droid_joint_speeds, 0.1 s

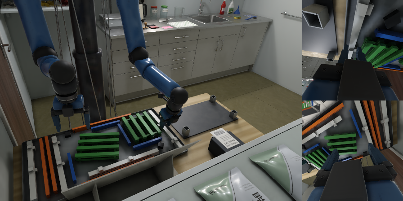R joints -22 25 85 0 -109 22, 539 -26 200, 0 0 -100, 0 -100 0, 94. L joints 24 15 70 -3 -105 -8, 412 377 54, -33 -10 -94, 29 -96 0, 27. Torso joints 845. Base. Camera 1177 113 730, -81 19 -56, 20 98 5

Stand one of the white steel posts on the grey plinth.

[0.00, 0.00, 0.00, 0.00, 0.00, 0.00, 0.00, 0.00, 0.04, -0.22, 0.00, 0.18, 0.01, 0.71, 0.000, 0.000, 0.000, 0.00]
